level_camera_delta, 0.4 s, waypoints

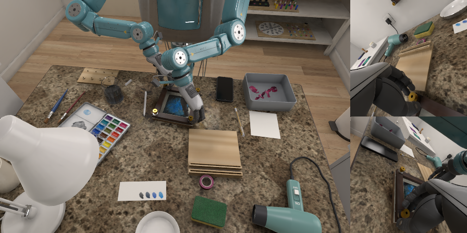R -42 623 650, -1 100 0, 69 1 -72, 25, tips 16 27 124, 24 67 125, 6 67 126. L 57 620 468, 0 100 0, -68 0 73, 24, tips 15 -27 124, 24 -66 125, 6 -66 125. Base. Camera 672, 0 80 60, 100 0 0

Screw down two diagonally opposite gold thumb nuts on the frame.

R499499498501413499499t499500500i499500500m500500500 L500500500500500500501t500500500i500500500m500500500 B500500500
